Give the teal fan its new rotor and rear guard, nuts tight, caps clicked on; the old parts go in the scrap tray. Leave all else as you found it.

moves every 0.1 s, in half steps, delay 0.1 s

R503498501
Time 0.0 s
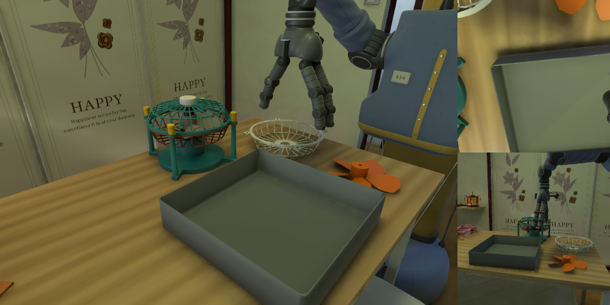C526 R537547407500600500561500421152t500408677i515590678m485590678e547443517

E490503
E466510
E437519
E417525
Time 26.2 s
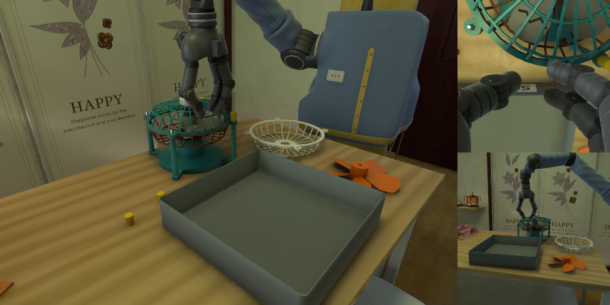C526 R490547416502600507569494572025t500476677i515523678m485523678e479440517

R574498582503472500500
R558502566503478500500
R542502546502484499500
R523502525502490499500
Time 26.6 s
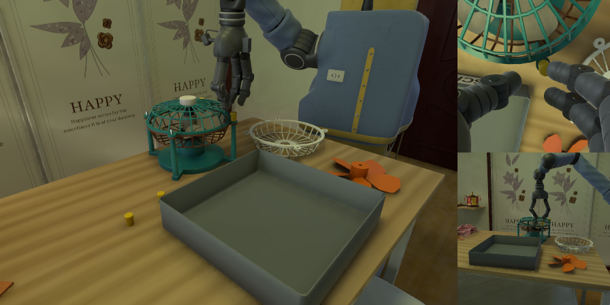C526 R503547431499600508555494583025t500476677i515523678m485523678e478436528

hold
hold
hold
hold
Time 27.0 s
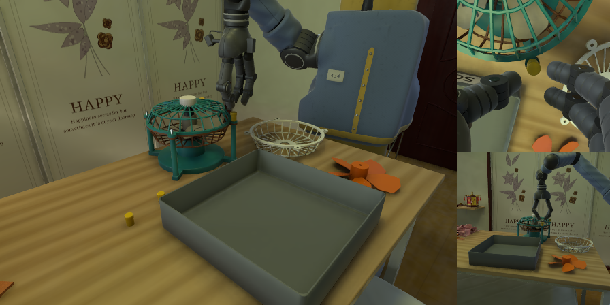C526 R505547433499600508552493585025t500476677i515523678m485523678e477436530

hold
R506496501
hold
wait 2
R502514499499500498500
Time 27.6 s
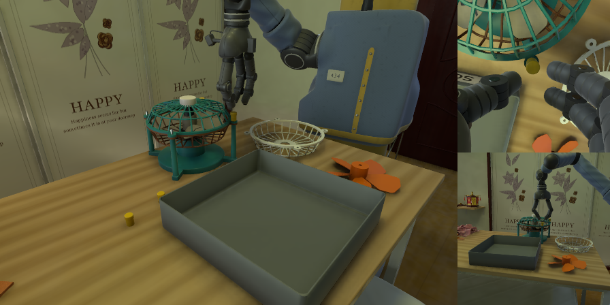C526 R505547433500600508553493585025t500476677i515523678m485523678e477436530

R502528499
R501534502
R503528500e491514492
R506526501e492512493
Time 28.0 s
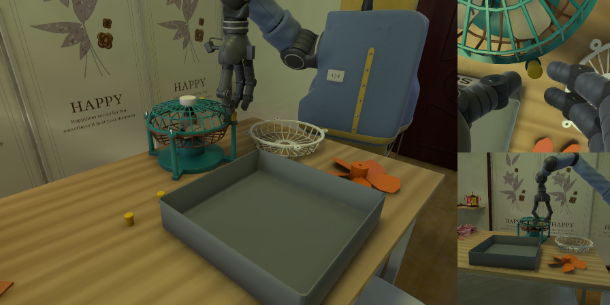C526 R505552433500600508553493585025t500476677i515523678m485523678e475439529

R506522501
R503514500
hold
hold
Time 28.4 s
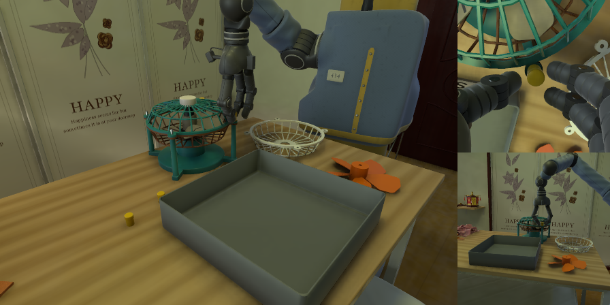C526 R505557433500600508553493585025t500476677i515523678m485523678e474441528

Rt500505500i500496500m500496500
Rt500506500i500495500
Rt500506500i500495500m500496500
Rt500506500i500495500m500496500
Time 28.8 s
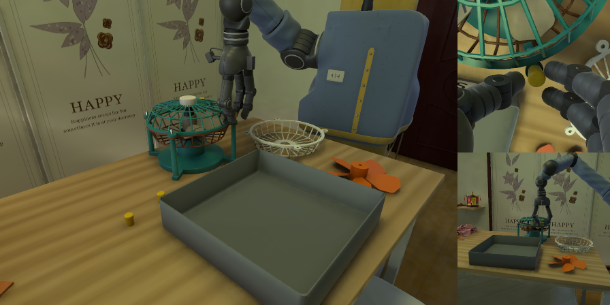C526 R505557433500600508553493585017t500480677i515519678m485520678e474441528

Rt500506500i500499500m500496500
Rt500506500m500496501
Rt500501499i500500499m500496500
Rt500500499m500495500
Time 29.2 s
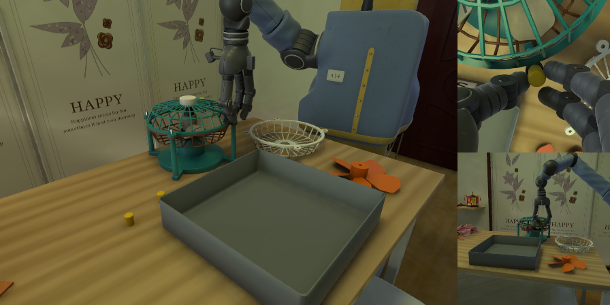C526 R505557432500600508553493585010t500485677i515519679m485515678e474441528

Rm500494499
Rm500495500
Rm500495500
Rt500506498i500496499m500497499
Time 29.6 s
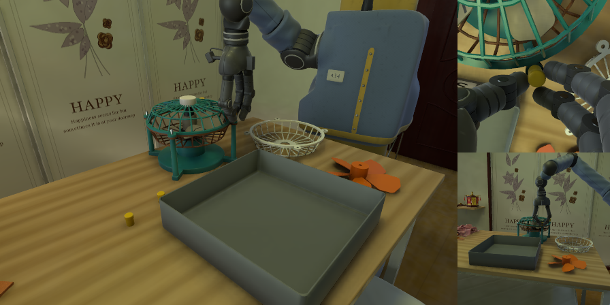C526 R505557432500600508553493585008t500484677i515519678m485510678e474441528

Rt500516493i500488496m500490495
Rt500525487i500480492m500484491
Rt500526486i500478491m500484491
Rt500525486i500477490
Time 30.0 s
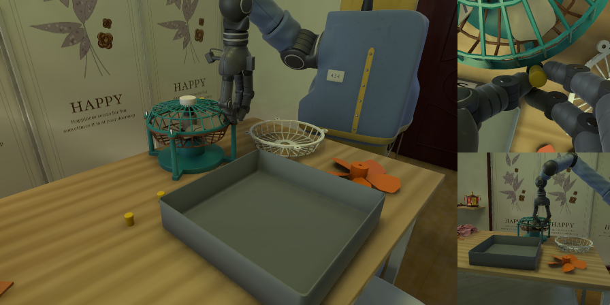C526 R505558432500600508553493585000t500488675i515518678m485500673e474441528

Rt500524487m500491495
hold
hold
R503490500
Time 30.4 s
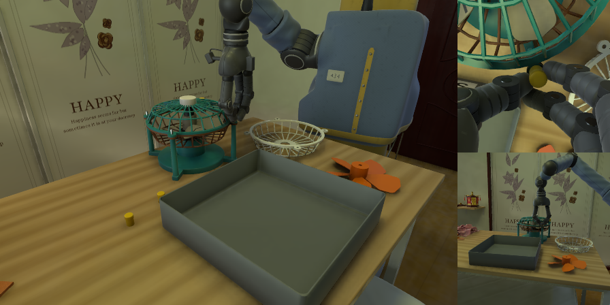C526 R505558432500600508553493585000t500488675i515518678m485499673e474441528

R503486500
R503484500
R503482500
R503486500
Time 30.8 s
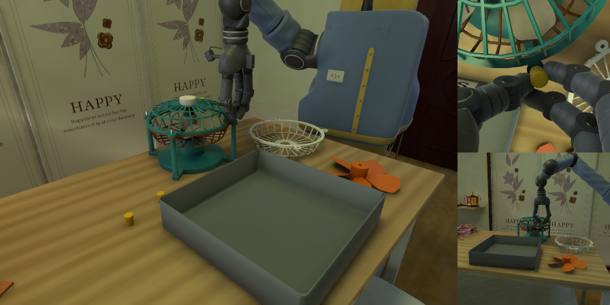C526 R505556432500600508553493585000t500489675i515518678m485499673e474441528

R502492499
hold
hold
hold
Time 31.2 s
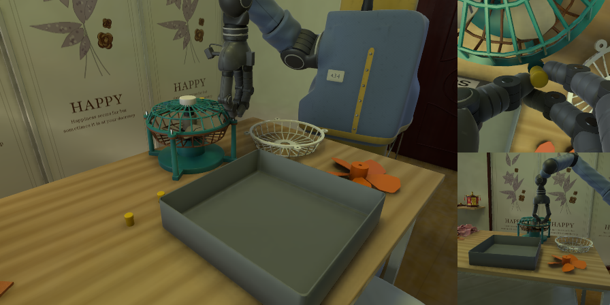C526 R505555432500600508552493585000t500489675i515518678m485499673e475440528

R506476501t500519491i500480492m500494497
R510456500500494500500t500516492i500482493m500496498
R523458494500480500500t500514494i500484494m500497499
R540476489503462500500t500513495i500485495m500498500e532476479
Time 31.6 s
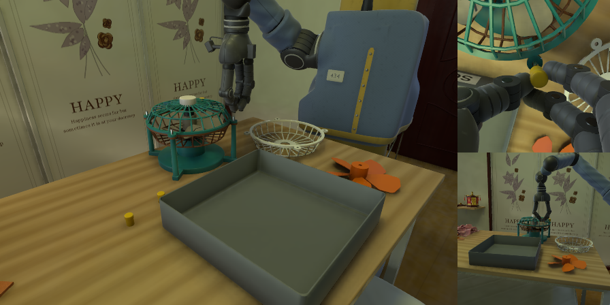C526 R506549432500600507550493586000t500489675i515519678m485499673e476438529

R556496481503446500500t500512495i500485494m500499500e540476463
R568514476503434500500t500511495e539482453
R575540475500426500500t500510495i500485494m500499499e533494442
R580560475500422500500e531502434
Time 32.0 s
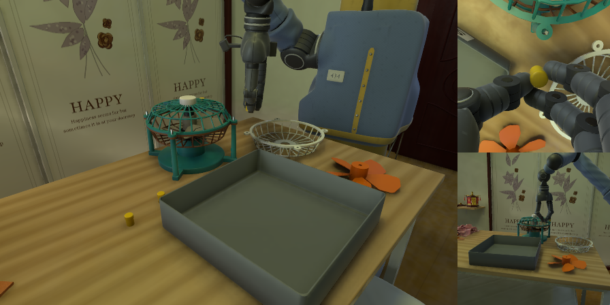C526 R517550428497600509511492599000t500489676i515519678m485500674e484433522

R582570475500418500500t500510496i500486495m500499500e534508427
R587576474500414500500e538512423
R585578475500416500500
R578576479500424500500t500510496
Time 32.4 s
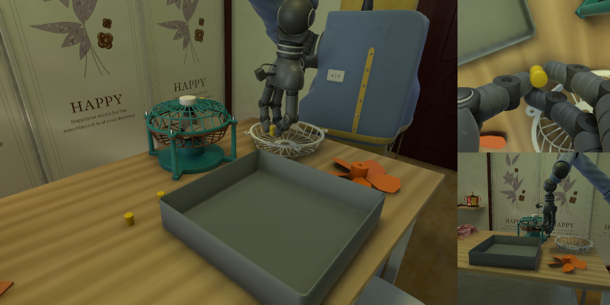C526 R534566422491599506453490588000t500488676i515519678m485501674e492433507

R560570482500442500500
R541566487500460500500
R523558494499476498500e503530462
R513550497499488498500e496528473
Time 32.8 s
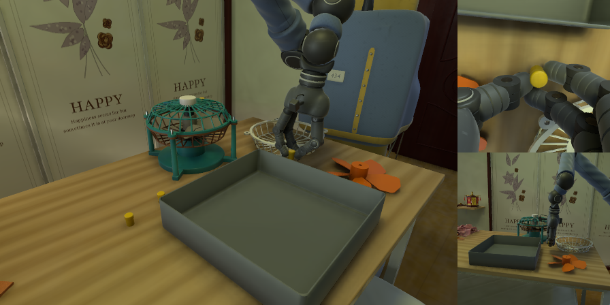C526 R545581418488599503424489564000t500488676i515519678m485500674e499438493

R507542499e492526478
R504534502
R503518500
Rt500507497i500490497m500500499
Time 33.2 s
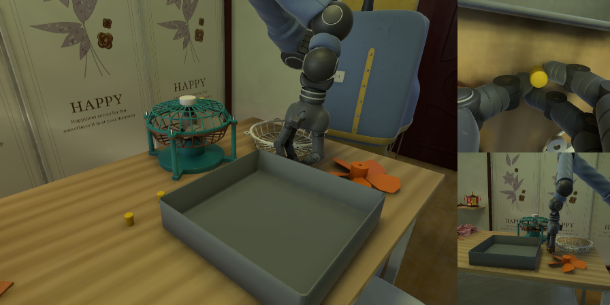C526 R546589418489599503422490561000t500489676i515519678m485501674e499442488

Rt500502499i500496499m500499500
Rt500499500i500501500m500501500
Rt500497500i500501499m500502500
Rt500496500i500502499m500504500
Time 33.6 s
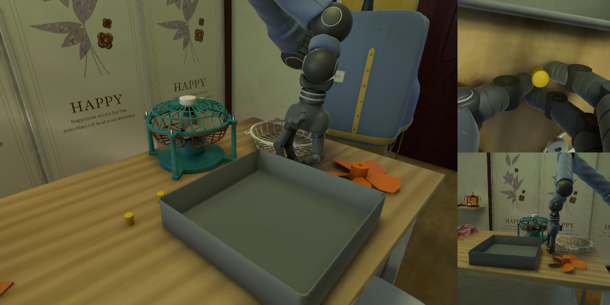C526 R546590418489599503422490562000t500488675i515521679m485501674e498443488

Rt500494501i500503500m500505501
Rt500489502i500507500m500515503
Rt500487502i500505500m500515503
Rt500487502i500501500m500513503
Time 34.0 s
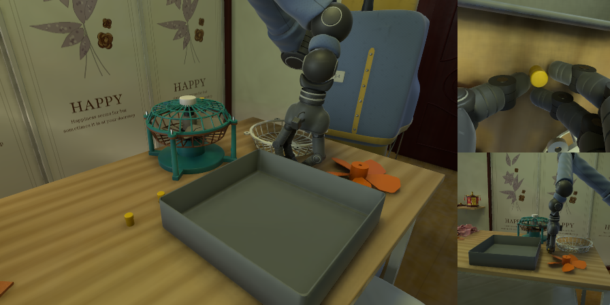C526 R546589418489599503422490562012t500483675i515526678m485510676e498443488

Rt500489502i500496500m500508502
Rt500491502i500494500m500504501
Rt500492502
Rm500501500
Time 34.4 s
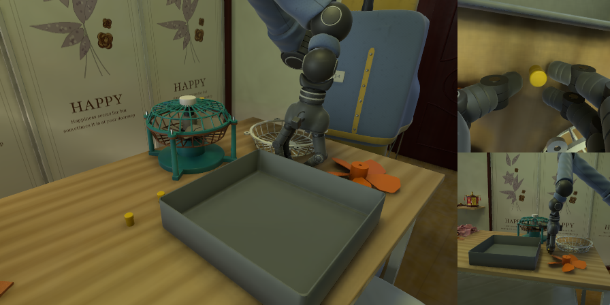C526 R546589418489599502422490562023t500477676i515523678m485521678e498443488

hold
hold
R503476500
R500448503t500493503i500502500m500502500
R489422512500498500500t500500501
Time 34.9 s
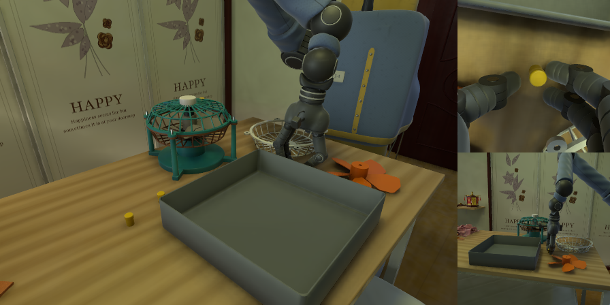C526 R546588418489599503422490562026t500472677i515521678m485521678e498442489

R474412526t500504499e493452567
R456414541500498500500t500505499
R442420552500498500500t500504499
R431428558
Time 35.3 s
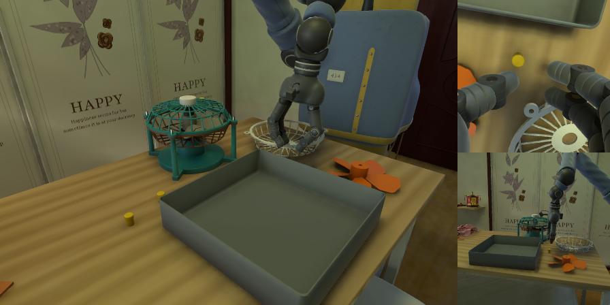C526 R540571423489599502421491561027t500473677i515523678m485523678e497432503

R430430559500496500500e469474605
R432430560e456492602
R431430561503496500500e445510598
R425444566503498500500e447514597
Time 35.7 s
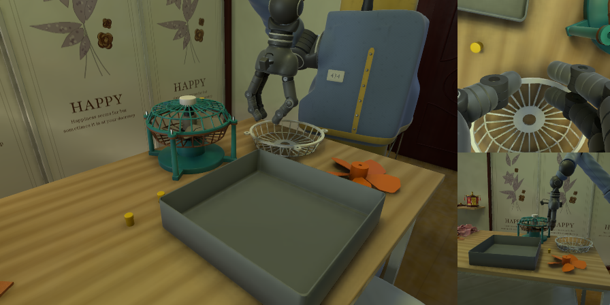C526 R526557435490600500419492559025t500475677i515523678m485523678e488428526

R420458570503496500500e459508599
R418472574501496502500e463510601
R415482573501496502500e464516598
R414490575e464522598
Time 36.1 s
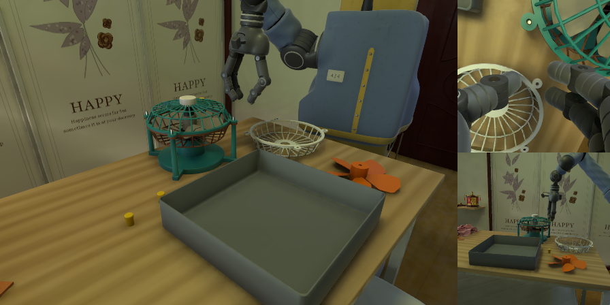C526 R509548449491600501418492556025t500475677i515523678m485523678e479430548

R414492575502496499500e467528596
R415496573e469532592
R421496568501498502500e472532584
R439500554501498502500e479528563
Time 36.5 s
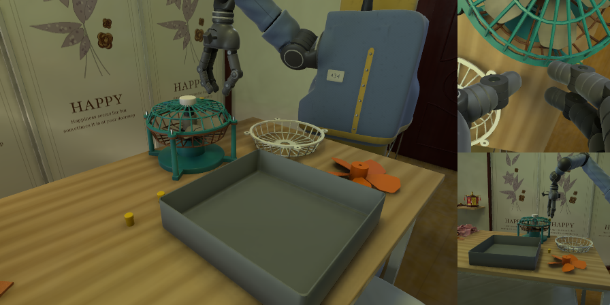C526 R491546465493600500416494554025t500475677i515523678m485523678e472436569

R457502539
R478500518
R494500505
hold
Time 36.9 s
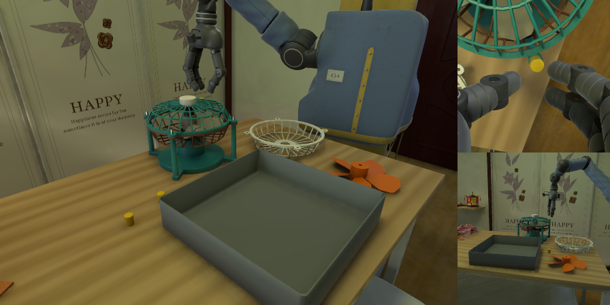C526 R481547474493600500416494554025t500475677i515523678m485523678e468440579

hold
R501514502500498503500
R498530501
R497536500
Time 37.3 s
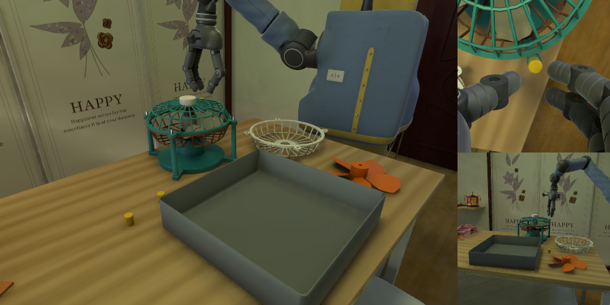C526 R480548474492600500416493553025t500475677i515523678m485523678e468440579

R500528500
R503524500
R504522502e481526495
R504514502e483522498
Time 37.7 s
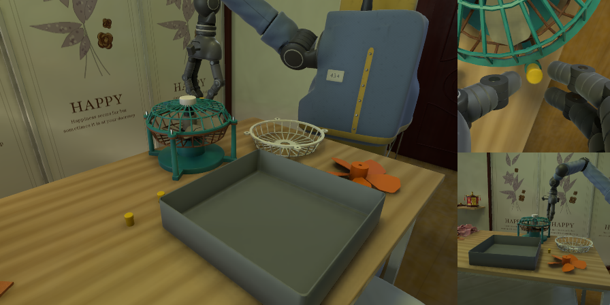C526 R480555474491600500415492553025t500475677i515523678m485523678e465444577

R503504500e490514500
hold
Rt500505500i500496500m500495500
Rt500506500i500495500
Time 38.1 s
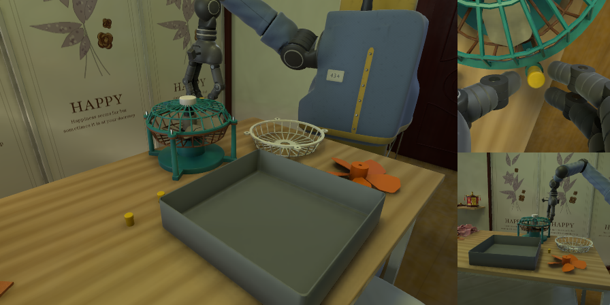C526 R480557474491600500415492553025t500476677i515523678m485523678e464446577

Rt500506500i500495500m500495500
Rt500506500i500495500m500494500
Rt500506500i500495500m500495500
Rt500506500i500495500m500494500
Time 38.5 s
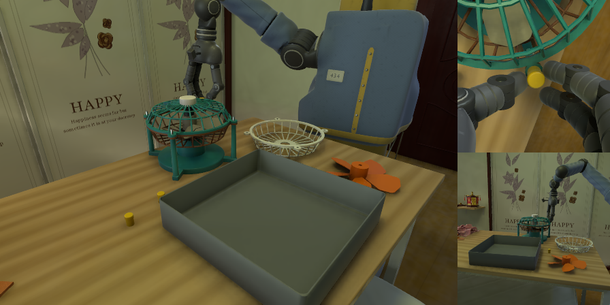C526 R480557474491600500415492553012t500483677i515518678m485516678e464446577

Rt500500499i500500499m500494500
Ri500500499m500494500
Rm500494500
Rt500513496i500490497m500493497
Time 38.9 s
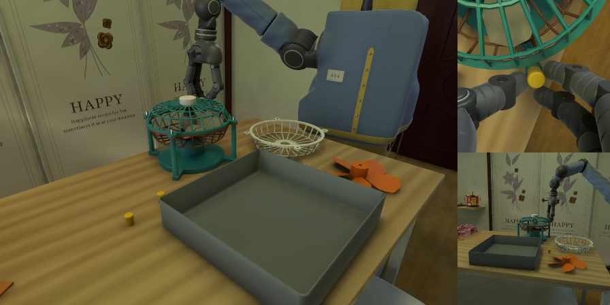C526 R480557474491600500415492553008t500483677i515518678m485510678e464446577

Rt500523490i500482493m500487492
Rt500530485i500476490m500483490
hold
Rt500526486i500476490m500492496
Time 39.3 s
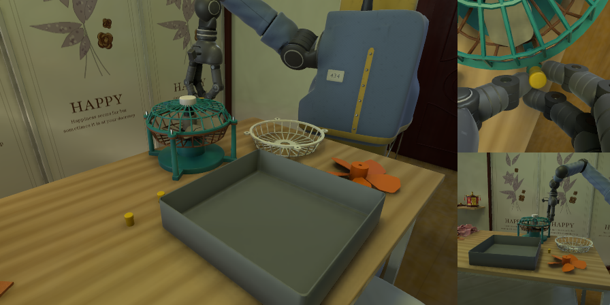C526 R480558473491600500415492553000t500488676i515517678m485499673e464446576

hold
hold
R503490500
R504486499
R504484499i500475489m500492496
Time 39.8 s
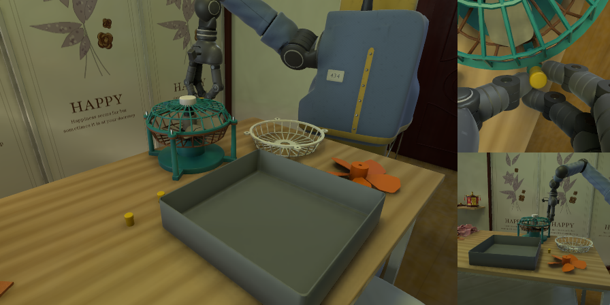C526 R480558473491600500415493553000t500488676i515517678m485498673e464446576

R504482499
R506480501
R504484502t500524487i500473488
R503494500
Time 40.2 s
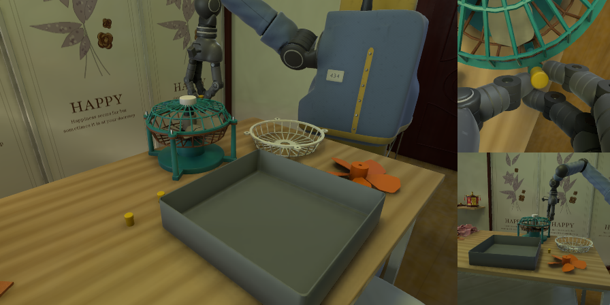C526 R480555473491600500416492553000t500489675i515518679m485499673e464445577

hold
hold
hold
R504476502t500522489i500476490m500493497
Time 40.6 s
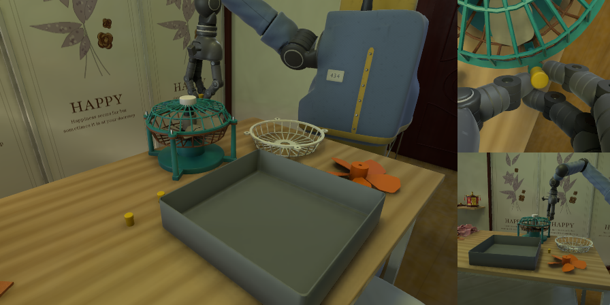C526 R480555473491600500415493553000t500489675i515518679m485499673e464445577

R508458504500506500500t500518491i500479491m500496498
R521458507501522502500t500516493i500480492m500497499
R533472509501540502500t500514494i500482493m500499499e513484497
R544490513501556502500t500513494i500483493e511486491
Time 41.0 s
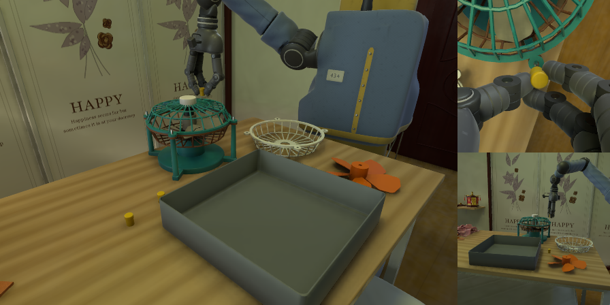C526 R482549474491600501419492558000t500489676i515518679m485499673e466443578

R549504517500566503500i500483494m500500499e503496487
R548522518501564502500t500512495m500499500e493506485
R544538516500558500500m500500501e487514480
R545560515500562500500t500511495i500483493e480522472
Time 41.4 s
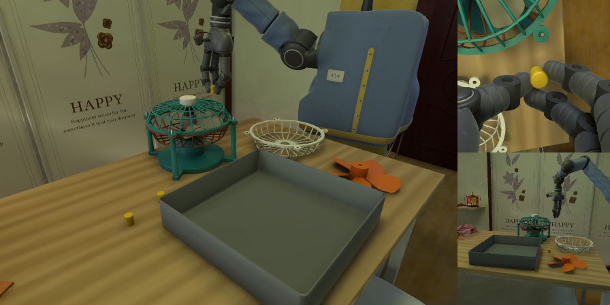C526 R491550477491599505451491587000t500489676i515518679m485500673e468440575

R549578517501568502500e472530466
R551594518501568502500e467540459
R544596516500558500500e467546459
R530588512500538500500t500511496e467546465
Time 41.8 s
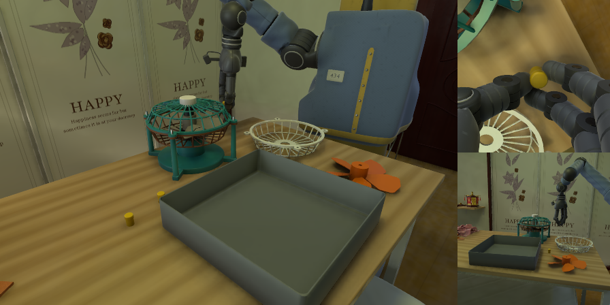C526 R500566480493599509495491599000t500488676i515518679m485500674e464445567

R515574506499518498500e472542471
R507560502
R504548502t500511495i500484494
R504538502500500500500
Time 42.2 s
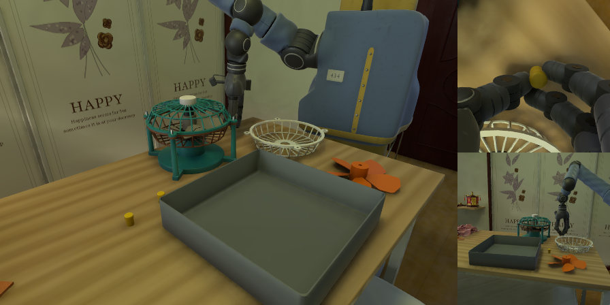C526 R504583482495599510513490599000t500488677i515518679m485500674e459452559

R503530500
R503516500
Rt500508497i500488496
Rt500502499i500495499
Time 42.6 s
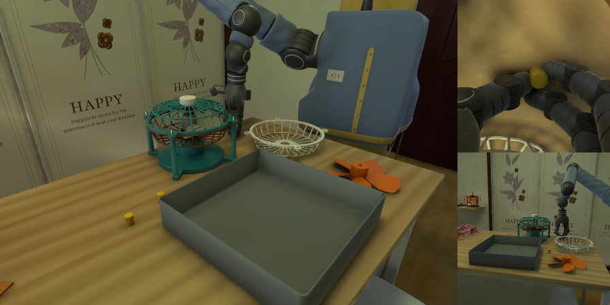C526 R504590482495599511513490599000t500489676i515518679m485500674e457456555

Rt500499500i500501500m500501500
Rt500498500i500502499m500502500
Rt500496500i500502499m500504500
Rt500495500i500503499m500505500
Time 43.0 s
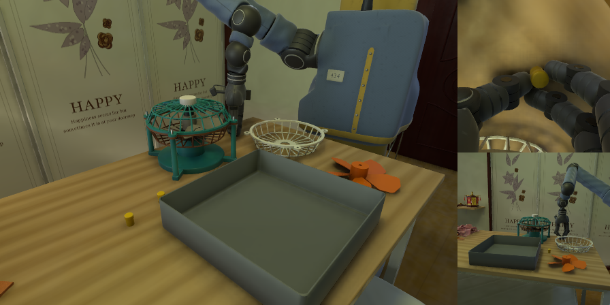C526 R504590482495599510513490599001t500488676i515521679m485501674e456456556

Rt500488501i500506500m500516503
Rt500487501m500516503
Rt500488501i500501500m500513503
Rt500490501i500496499m500507501
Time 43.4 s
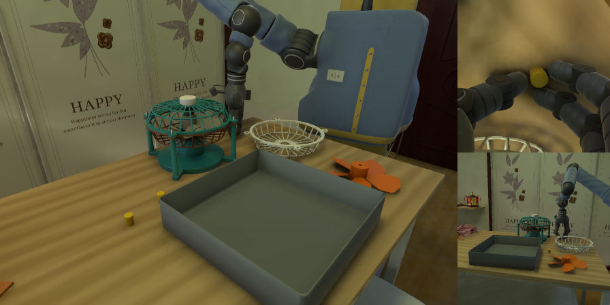C526 R504589482495599510513490599017t500480676i515526679m485514676e456456556

Rm500504501
hold
Rt500496502
Rt500497502i500499500
hold
R503496500t500498502
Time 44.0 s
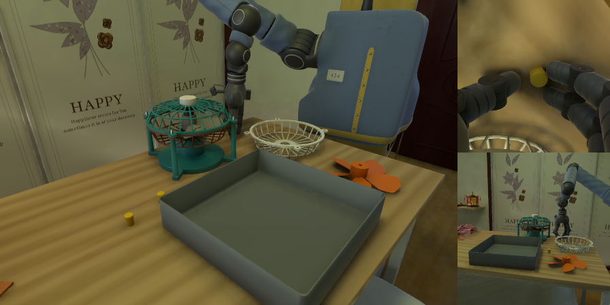C526 R504589482495599510513491599024t500475676i515522678m485521678e456456556

R503474500e507488515
R502446499e513476528
R502418499t500503500e520466541
R502406499t500499499i500505500m500506500e522462544
